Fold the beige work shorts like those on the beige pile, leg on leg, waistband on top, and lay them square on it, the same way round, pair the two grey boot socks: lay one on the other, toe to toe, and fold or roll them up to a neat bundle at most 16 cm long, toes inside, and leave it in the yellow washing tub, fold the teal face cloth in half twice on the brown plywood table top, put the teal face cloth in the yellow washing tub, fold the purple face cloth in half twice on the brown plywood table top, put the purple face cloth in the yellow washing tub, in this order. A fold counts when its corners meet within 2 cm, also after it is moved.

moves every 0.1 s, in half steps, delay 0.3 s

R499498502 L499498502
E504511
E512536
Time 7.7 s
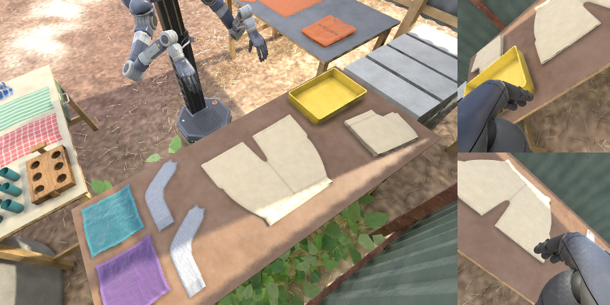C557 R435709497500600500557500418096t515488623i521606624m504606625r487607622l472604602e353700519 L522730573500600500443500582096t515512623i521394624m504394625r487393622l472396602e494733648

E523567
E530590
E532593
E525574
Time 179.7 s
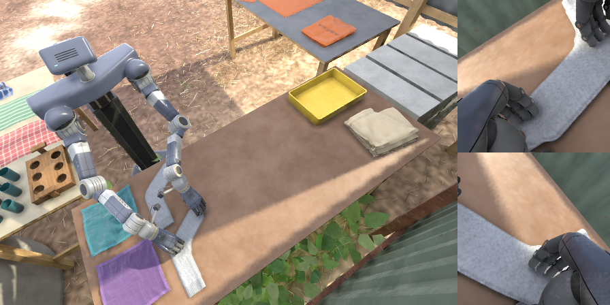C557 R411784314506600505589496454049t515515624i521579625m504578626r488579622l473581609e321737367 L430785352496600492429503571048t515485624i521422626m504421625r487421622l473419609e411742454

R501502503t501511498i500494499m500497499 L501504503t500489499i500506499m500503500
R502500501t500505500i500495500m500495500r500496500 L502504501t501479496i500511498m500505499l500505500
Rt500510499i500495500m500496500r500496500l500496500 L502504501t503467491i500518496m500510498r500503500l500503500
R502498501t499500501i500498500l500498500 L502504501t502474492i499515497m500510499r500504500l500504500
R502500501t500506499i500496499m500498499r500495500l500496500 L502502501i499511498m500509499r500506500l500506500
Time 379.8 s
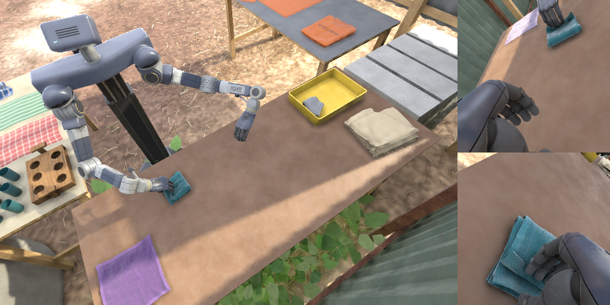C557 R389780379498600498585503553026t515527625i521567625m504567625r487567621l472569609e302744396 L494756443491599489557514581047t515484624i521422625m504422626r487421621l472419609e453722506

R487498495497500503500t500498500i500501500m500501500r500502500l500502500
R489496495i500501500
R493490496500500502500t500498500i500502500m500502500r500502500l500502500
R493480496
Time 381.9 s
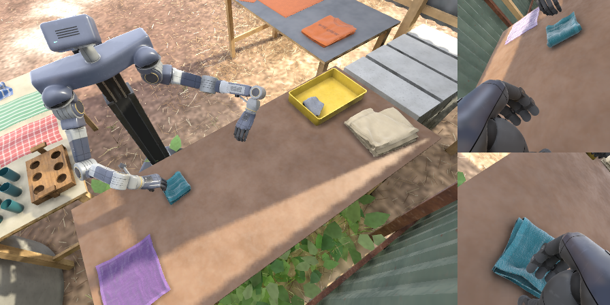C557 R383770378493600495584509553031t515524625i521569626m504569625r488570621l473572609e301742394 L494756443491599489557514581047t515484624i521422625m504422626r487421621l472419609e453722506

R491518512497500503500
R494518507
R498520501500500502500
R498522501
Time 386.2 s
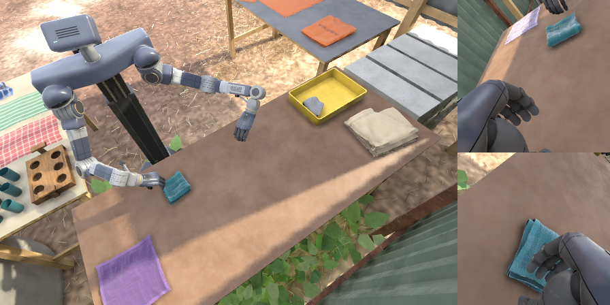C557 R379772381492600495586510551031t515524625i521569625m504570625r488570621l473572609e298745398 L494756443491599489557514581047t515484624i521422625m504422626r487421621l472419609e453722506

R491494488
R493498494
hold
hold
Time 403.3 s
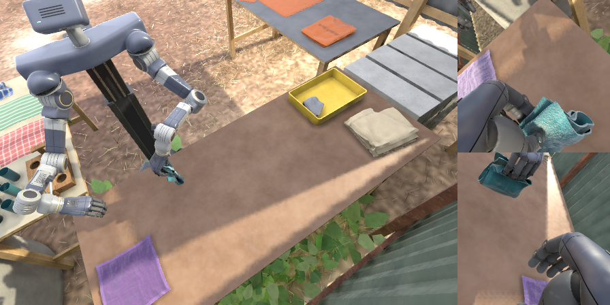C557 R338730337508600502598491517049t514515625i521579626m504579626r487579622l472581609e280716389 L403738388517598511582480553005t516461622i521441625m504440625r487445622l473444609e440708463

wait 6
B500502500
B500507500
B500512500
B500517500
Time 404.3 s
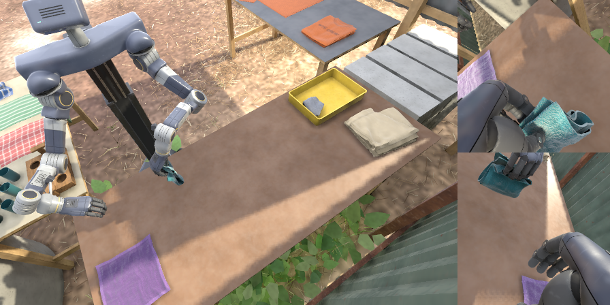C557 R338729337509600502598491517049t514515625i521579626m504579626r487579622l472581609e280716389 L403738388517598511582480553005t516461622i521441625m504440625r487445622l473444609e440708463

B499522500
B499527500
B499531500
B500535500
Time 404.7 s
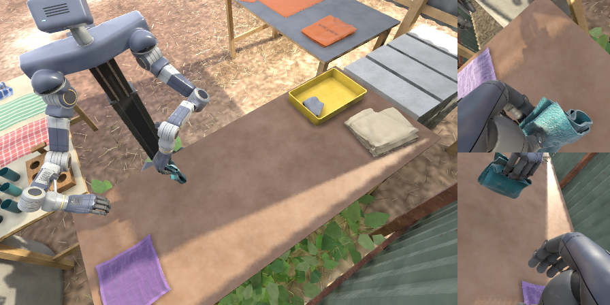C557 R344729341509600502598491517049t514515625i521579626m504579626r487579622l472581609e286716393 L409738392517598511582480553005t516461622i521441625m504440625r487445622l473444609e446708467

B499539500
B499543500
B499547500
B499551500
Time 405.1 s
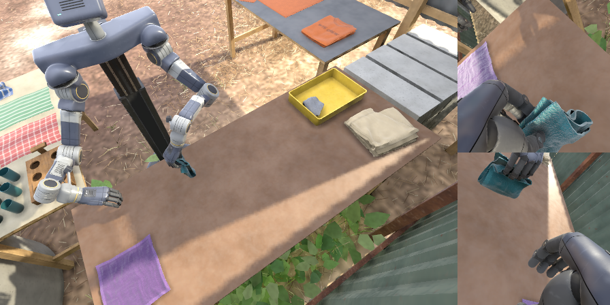C557 R357729349509600502598491517049t514515625i521579626m504579626r487579622l472581609e299716401 L422738400517598511582480553005t516461622i521441625m504440625r487445622l473444609e459708475

B499554499
B499558499
B499561500
B499563500
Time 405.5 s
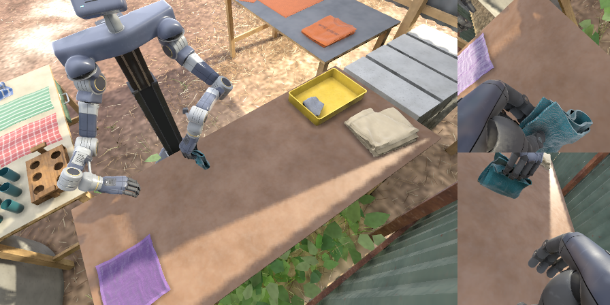C557 R373729359509600502598491517049t514515625i521579626m504579626r487579622l472581609e312716410 L438738410517598511582480553005t516461622i521441625m504440625r487445622l473444609e473708483

B499565500
B499568500
B498570500
L501498504 B498572500
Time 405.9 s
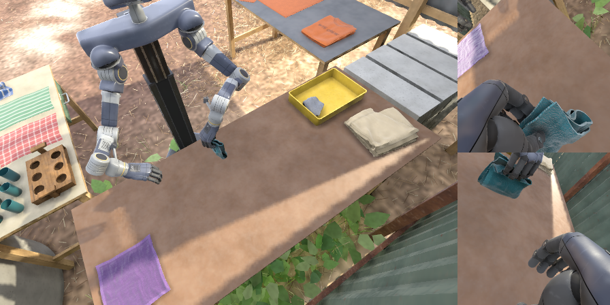C557 R396729373508600502598491516049t514515625i521579626m504579626r487579622l472581609e335716424 L461738424517598511583480553005t516461622i521441625m504440625r487445622l473444609e495708497

B498573500
B499573500
B499574499
B499575499
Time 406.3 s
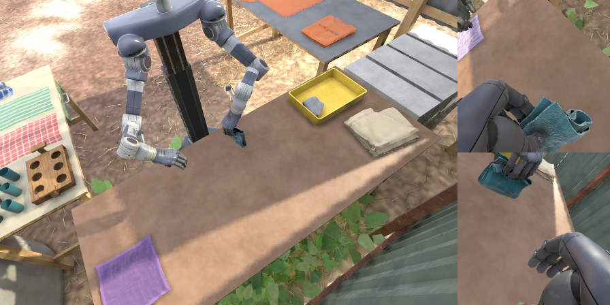C557 R425729392508600502598491516049t514515625i521579626m504579626r487579622l472581609e367716445 L490738443517598511583480553005t516461622i521441625m504440625r487445622l473444609e528708518

B498574500
B498574500
B499573500
B499572500
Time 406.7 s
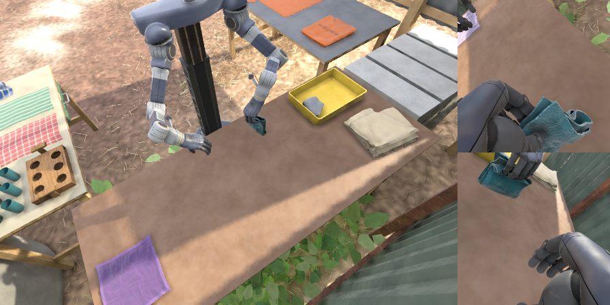C557 R453729409508600502598491516049t514515625i521579626m504579626r487579622l472581609e395716462 L518738460517598511583480553005t516461622i521441625m504440625r487445622l473444609e555708535

B498571500
R500500500 B498570500
B499568500
B499565500
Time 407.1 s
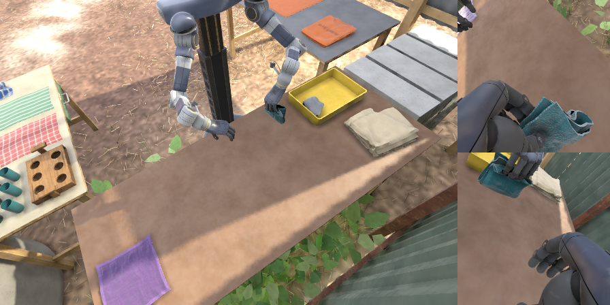C557 R480729427508600502598491516049t514515625i521579626m504579626r487579622l472581609e422716479 L545738477516598511583480553005t516461622i521441625m504440625r487445622l473444609e582708552

B499562499
B499560499
B499557500
B499554500
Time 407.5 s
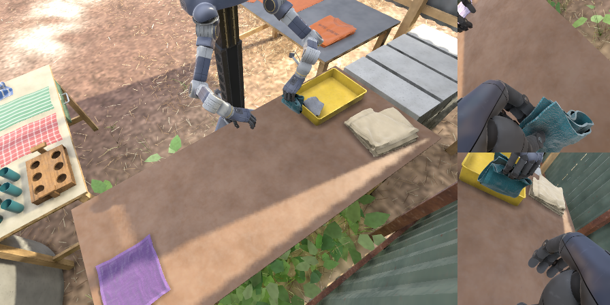C557 R504729442508600501598492516049t514515625i521579626m504579626r487579622l472581609e446716494 L570738493516598510583481553005t516461622i521441625m504440625r487445622l473444609e606708567

B499550500
B499546500
B499542500
B499538500
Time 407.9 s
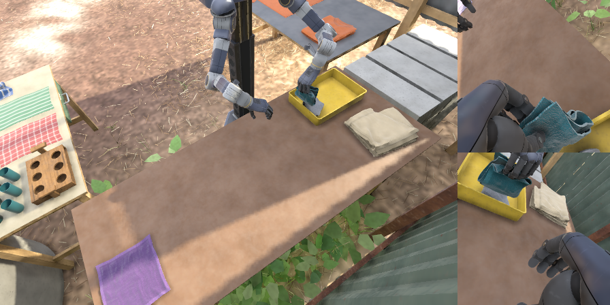C557 R522729453508600501598492516049t514515625i521579626m504579626r487579622l472581609e462716504 L587738504516598510583481553005t516461622i521441625m504440625r487445622l473444609e622708577

B499534500
B499530500
B500525500
B500520500
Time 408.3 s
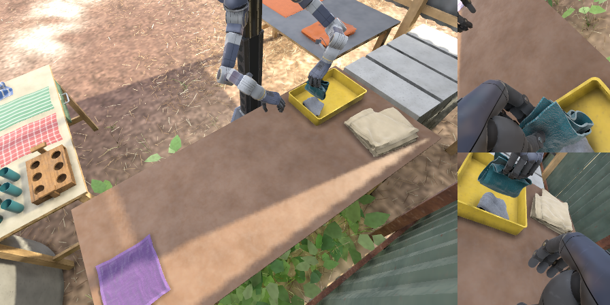C557 R537729463508600501598492516049t514515625i521579626m504579626r487579622l472581609e478716514 L603738514516598510583481553005t516461622i521441625m504440625r487445622l473444609e638708587

B500516500
B500511500
B500506500
hold
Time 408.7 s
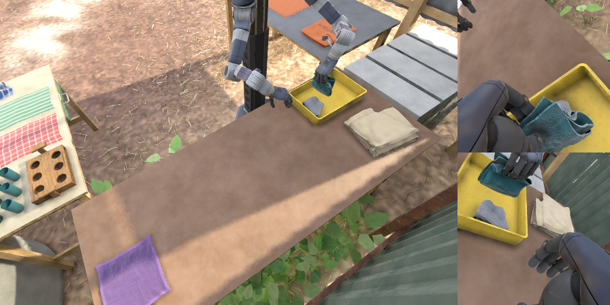C557 R547729469508600501598492516049t514515625i521579626m504579626r487579622l472581609e489716521 L612738520516598510583481553005t516461622i521441625m504440625r487445622l473444609e649708594

hold
hold
hold
hold
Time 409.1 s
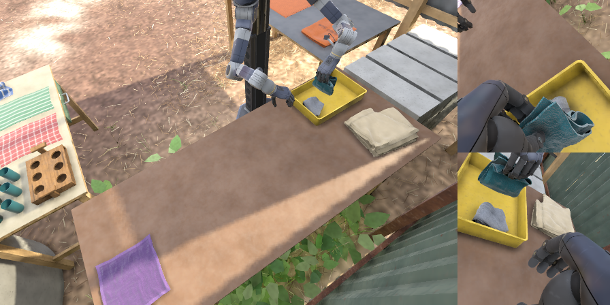C557 R548729469508600501598492516049t514515625i521579626m504579626r487579622l472581609e490716522 L613738520517598510583480553005t516461622i521441625m504440625r487445622l473444609e651708595

hold
hold
hold
L501498504
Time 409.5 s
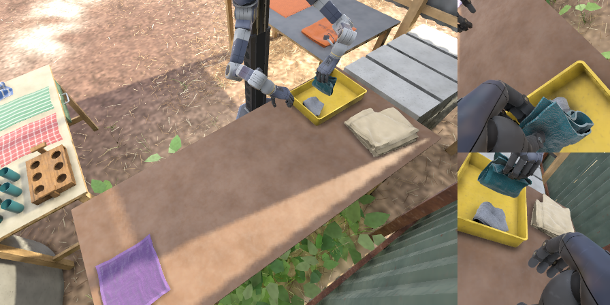C557 R548729469508600502598491516049t514515625i521579626m504579626r487579622l472581609e490716522 L613738520517598511583480553005t516461622i521441625m504440625r487445622l473444609e650708595

L505498507
L512500511
L517500514
L523500518
L528498521500500498500
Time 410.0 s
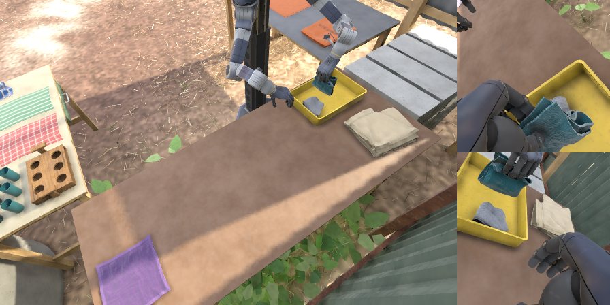C557 R548729469508600502598491516049t514515625i521579626m504579626r487579622l472581609e490716522 L614738521517598510583480553005t516461622i521441625m504440625r487445622l473444609e651708596

L531500524
L533500526
L533502526502500498500
L531502524
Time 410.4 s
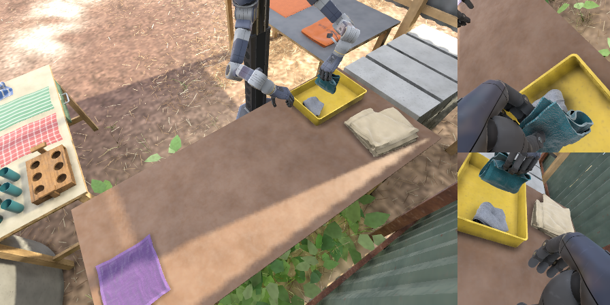C557 R548729469508600502598491516049t514515625i521579626m504579626r487579622l472581609e490716522 L619738525517598511583480553005t516461622i521441625m504440625r487445622l473444609e652709599

L531502524
L531502524
L530502523500500498500
L530502523e510496521
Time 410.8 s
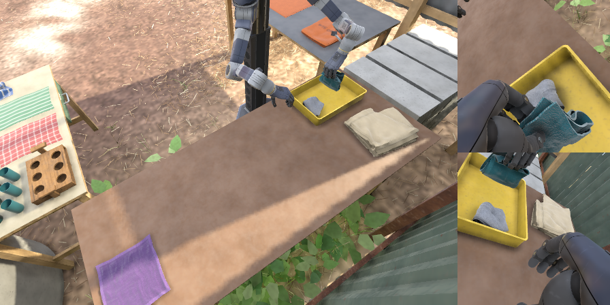C557 R548729469508600502598491516049t514515625i521579626m504579626r487579622l472581609e490716522 L626739530518598512583479552005t516461622i521441625m504440625r487445622l473444609e654710604

L530504523
L530504521500500498500
L528504521
L528504521
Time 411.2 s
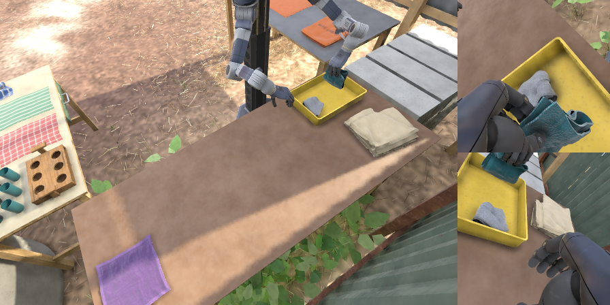C557 R548729469508600502598491516049t514515625i521579626m504579626r487579622l472581609e490716522 L633739534519598512582478552005t516461622i521441625m504440625r487445622l473444609e655711609

L526506520502502498500
L526506520
L526506520500500498500
L526506520
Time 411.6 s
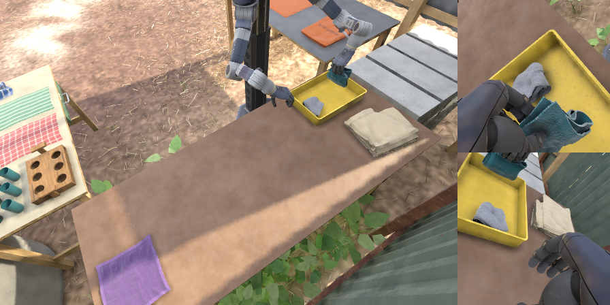C557 R548729469508600502598491516049t514515625i521579626m504579626r487579622l472581609e490716522 L640741538519597512582477552005t516461622i521441625m504441625r487445622l473444609e656711614

L526508520
L528512521
L528518521
L528522521
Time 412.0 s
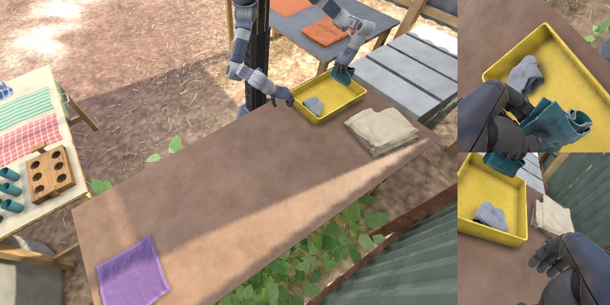C557 R548729469508600502598491516049t514515625i521579626m504579626r487579622l472581609e490716522 L646743543520597513582476552005t516461622i521441625m504441625r487445622l473444609e657712619

L526526520
L525530518e500504516
L519530515
L514530511
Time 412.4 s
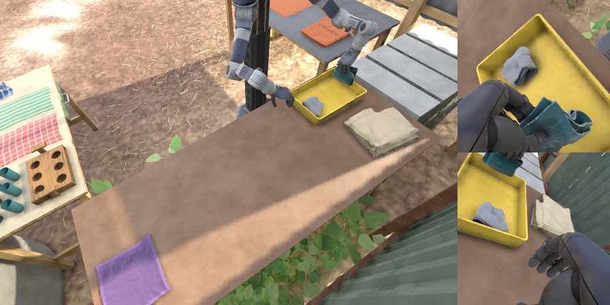C557 R548729469508600502598491516049t514515625i521579626m504579626r487579622l472581609e490716522 L652747547520597513582476552005t516461622i521441625m504441625r487445622l473444609e656714622

L506532508
L502534502
L498536500
L496536499
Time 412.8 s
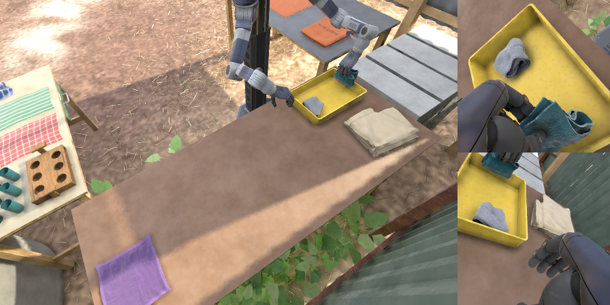C557 R548729469508600502598491516049t514515625i521579626m504579626r487579622l472581609e490716522 L656754549520597513582476552005t516461622i521441625m504441625r487445622l473444609e655715625

L494532499
L491526496
L479522491
L472518487
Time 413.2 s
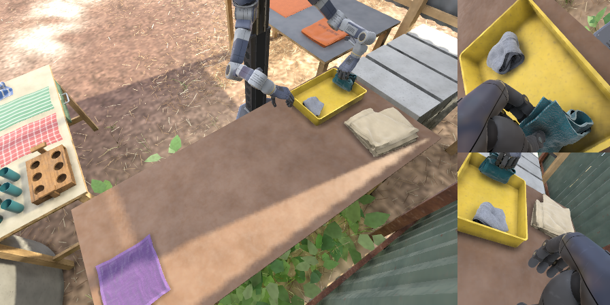C557 R548729469508600502598491516049t514515625i521579626m504579626r487579622l472581609e490716522 L656762549520597513582476552005t516461622i521441625m504441625r487445622l473444609e653718626

L469516485
L467516482
L469520483498500502500
L473520485497500503500e494502488
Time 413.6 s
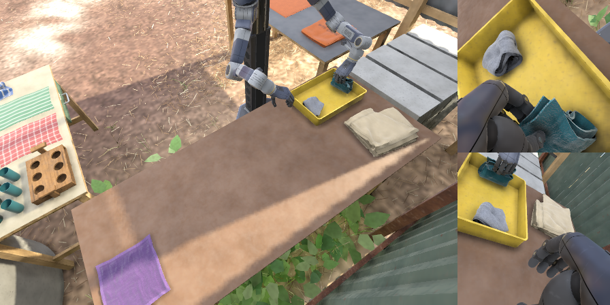C557 R548729469508600502598491516049t514515625i521579626m504579626r487579622l472581609e490716522 L651767546521597513582476552005t516461622i521441625m504441625r487445622l473444609e651720625

L476522486497500503500
L478522487497500503500
L478526489497500505500
L480526489
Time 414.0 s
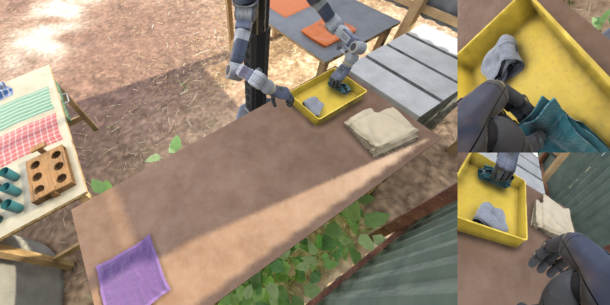C557 R548729469508600502598491516049t514515625i521579626m504579626r487579622l472581609e490716522 L645771542519597512583478552005t516461622i521441625m504441625r487445622l473444609e648722622

L481526492498500502500
L485524493
L491520496r500501500
L492516498
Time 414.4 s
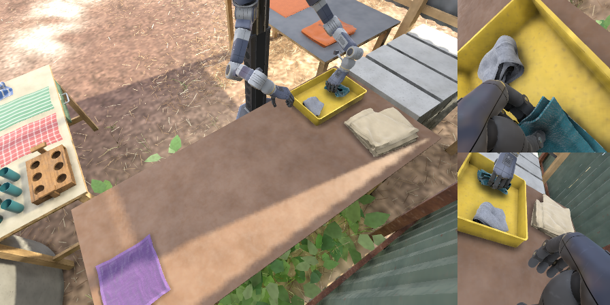C557 R548729469508600502598491516049t514515625i521579626m504579626r487579622l472581609e490716522 L640778539516598510583481552004t516460622i521441625m504441625r487445622l473444609e646724620

L494512501
L496508501
hold
hold
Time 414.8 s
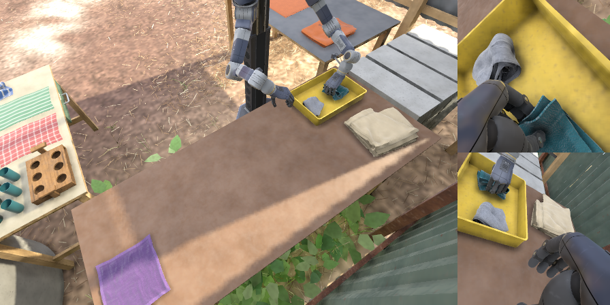C557 R548729469508600502598491516049t514515625i521579626m504579626r487579622l472581609e490716522 L638781538516598510583481552004t516460622i521441625m504441625r487446622l473444609e644724619

hold
L498498500500500502500
L496498499499500504500t500492497i499507497m500502499r500497500l499498500
L494498499497500503500t500503500i500499499m500497500r500492500l500493500
L492498498497500503500t499509502i500496500m500496501r500492500
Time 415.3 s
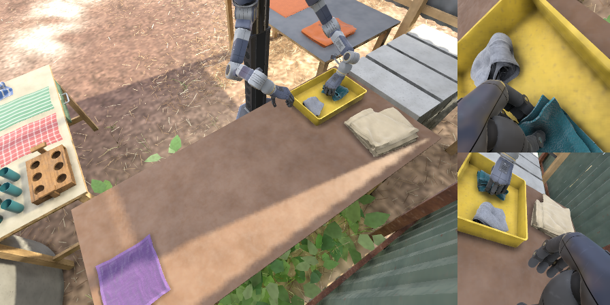C557 R548729469508600502598491516049t514515625i521579626m504579626r487579622l472581609e490716522 L638782538516598510583481552004t516460622i521441625m504441625r487446622l473444609e644725619

L492498498497500503500t499514502i500491500m500492500r500489500l500490500
L494498499i500493501m500496501r500494500
L494498499497500503500t500510500i500492500m500493500r500492500l500491500
L494498499t500504500i500497500m500497500r500496500l500495500
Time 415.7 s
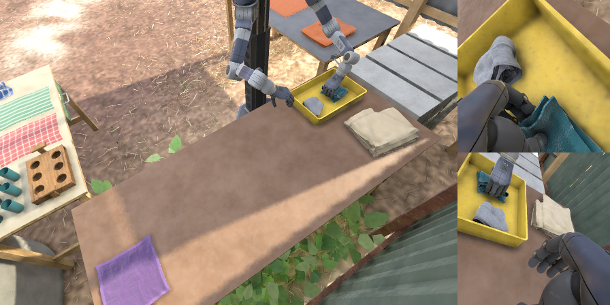C557 R548729469508600502598491516049t514515625i521579626m504579626r487579622l472581609e490716522 L636782537513599508584484552014t515466624i521438625m504437625r487438622l473437609e644725619

L494498499499500504500t500505500i500495500m500494500r500494500l500493500
L492498498499500504500i500497500l500496500
L494498499497500503500t500505500i500495500m500494500r500494500l500494500
L494500499497500503500m500497500r500497500l500497500
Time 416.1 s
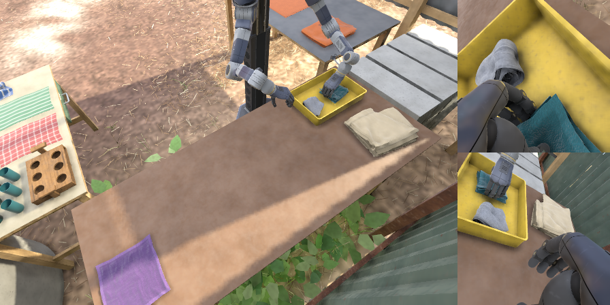C557 R548729469508600502598491516049t514515625i521579626m504579626r487579622l472581609e490716522 L635782536511599507584487553032t515477624i521430625m504430625r487429622l473428609e643725619

L494498499497500503500t500506500i500494500m500495500r500495500l500495500
L492498498497500503500t500504500i500497500m500497500
L492498498497500503500t500506500i500495500m500494500r500494500l500494500
L494500499497500503500i500496500
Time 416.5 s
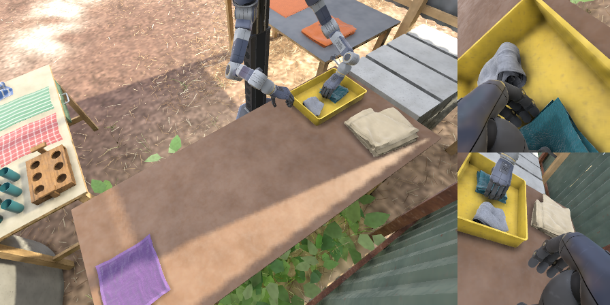C557 R548729469508600502598491516049t514515625i521579626m504579626r487579622l472581609e490716522 L633782535508600505584490553044t515483624i521423625m504423625r487423622l473421610e642726619

L496500499
L498498502
L498492502
L498488502
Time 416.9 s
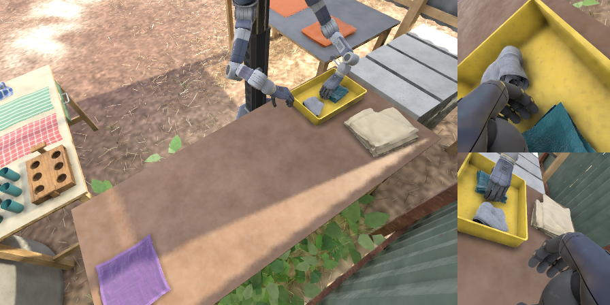C557 R548729469508600502598491516049t514515625i521579626m504579626r487579622l472581609e490716522 L632782534506600504585493553055t515488624i521418625m504418625r487418622l472415610e642726619

L498478502
L498472502
L500468502
L500468502e515488495
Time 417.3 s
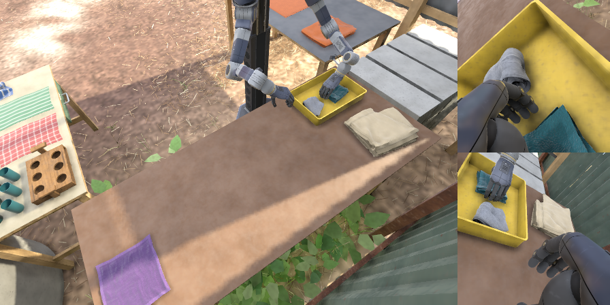C557 R548729469508600502598491516049t514515625i521579626m504579626r487579622l472581609e490716522 L632779534506600504585493553056t515489624i521418625m504418625r487417622l472415610e642726619

L502468502
L503468503
L505468503
L507470504
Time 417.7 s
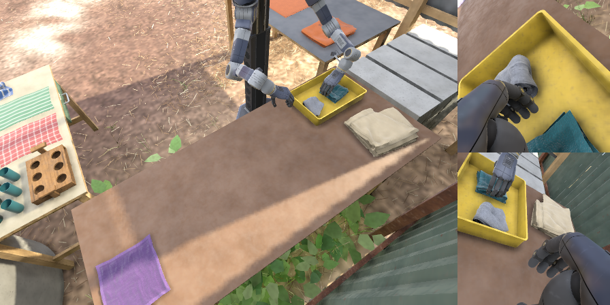C557 R548729469508600502598491516049t514515625i521579626m504579626r487579622l472581609e490716522 L632773534506600504585493553056t515489624i521418625m504418625r487417622l472415610e644725619

L507478504
L503484503
L502490502
hold
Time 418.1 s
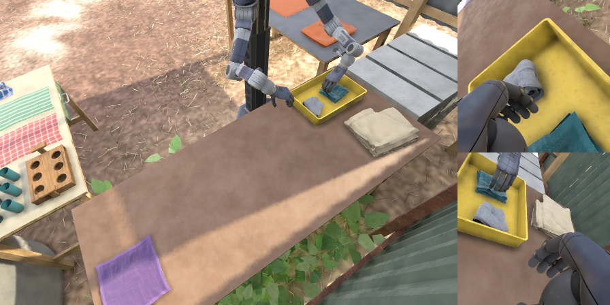C557 R548729469508600502598491516049t514515625i521579626m504579626r487579622l472581609e490716522 L633767534506600504585493553056t515489624i521418625m504418625r487417622l472415610e646723619

hold
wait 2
L502488502500498500500t500499500i500501500m500501500r500501500l500501500
L503474503500492500500t501498500l500502500
L509456504500484502500m500502500
